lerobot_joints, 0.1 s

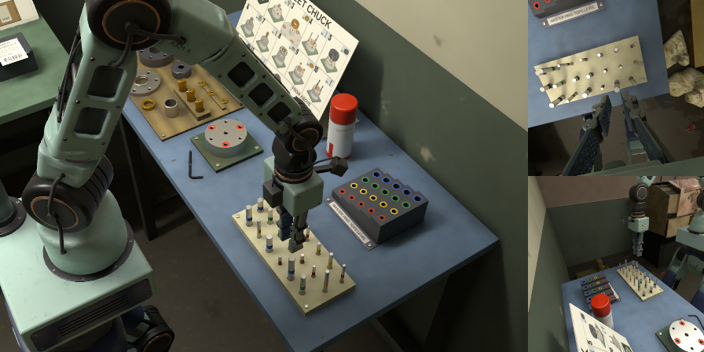R joints 43 19 26 131 -14 32 -6, 362 -115 136, 1 1 -100, 0 -100 -1, 21. Torso joints 399. Base. Camera -52 -704 1080, 35 58 -74, 85 -52 -1
{"j1.pos": 42.8, "j2.pos": 18.5, "j3.pos": 25.7, "j4.pos": 131.4, "j5.pos": -14.2, "j6.pos": 32.3, "j7.pos": -6.1, "grip.pos": 15, "t1.pos": 399.4, "forward.pos": 0.0, "left.pos": 0.0, "turn_left.pos": 0.0}

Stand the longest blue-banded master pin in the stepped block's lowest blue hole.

{"j1.pos": 43.6, "j2.pos": 19.9, "j3.pos": 26.9, "j4.pos": 131.9, "j5.pos": -16.5, "j6.pos": 30.7, "j7.pos": -3.7, "grip.pos": 15, "t1.pos": 399.9, "forward.pos": -0.2, "left.pos": 0.1, "turn_left.pos": 0.0}
